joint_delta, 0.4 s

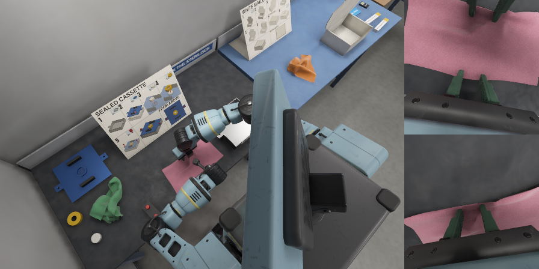R joints 84 0 -109 66 85 -68 -111, 444 31 14, -3 0 -100, 1 -100 0, 36. L joints 48 19 -83 114 24 -98 85, 314 29 15, 32 1 -95, -1 -100 -2, 34. Torso joints 514. Base. Camera 114 233 1089, 31 -29 -91, -65 -76 2

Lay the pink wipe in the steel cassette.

R499501500500500501500501 L503499505502507496497502 B500500500
